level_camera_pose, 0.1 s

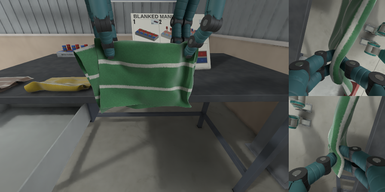R 78 34 233, -10 100 1, -28 -3 96, 0, tips 0 -6 145, 12 8 148, -12 11 145. L -64 35 232, 8 100 4, 28 2 -96, 0, tips 0 9 145, 12 -5 147, -12 -7 145. Base. Head 0 30. Camera 1059, 0 50 87, 100 0 0
R519508308490600501472497596000t500500500i500500500m500500500 L484509308508600504528502404000t500500500i500500500m500500500 B500500500 E500500

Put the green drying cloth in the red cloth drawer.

Rt500529481i500474486m500480490 Lt500471482i500525486m500520490 B500532499
